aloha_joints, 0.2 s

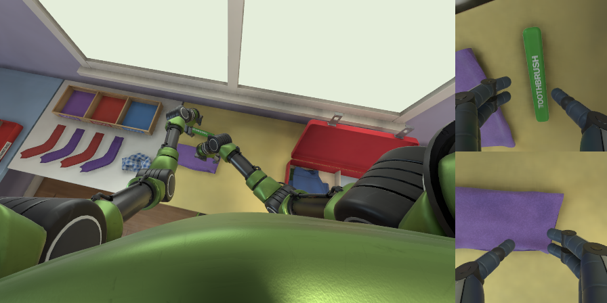R joints -34 2 78 33 -54 122, 413 62 70, 0 -1 -100, -20 -98 1, 44, tips 0 -31 145, 12 30 147, -12 30 146. L joints -7 17 59 29 -44 132, 599 122 69, 0 1 -100, 77 -63 -1, 55, tips 0 37 145, 12 -36 146, -12 -36 146. Torso joints 761. Base. Head -6 69. Camera 89 -5 1001, 36 -4 -93, -10 -100 0
[-0.121, 0.290, 1.030, 0.502, -0.771, 2.310, 0.44, 0.000, 0.037, 0.145, 0.012, -0.036, 0.146, -0.012, -0.036, 0.146, -0.595, 0.040, 1.359, 0.578, -0.950, 2.136, 0.35, 0.000, -0.031, 0.145, 0.012, 0.030, 0.147, -0.012, 0.030, 0.146, 0.761, 0.000, 0.000, 0.000, -0.098, 1.201]

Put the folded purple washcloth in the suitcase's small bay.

[-0.136, 0.294, 1.011, 0.463, -0.722, 2.404, 0.45, 0.000, 0.037, 0.145, 0.012, -0.036, 0.146, -0.012, -0.036, 0.146, -0.599, 0.035, 1.361, 0.568, -0.917, 2.165, 0.35, 0.000, -0.031, 0.145, 0.012, 0.030, 0.147, -0.012, 0.030, 0.146, 0.761, 0.000, 0.000, 0.000, -0.096, 1.200]
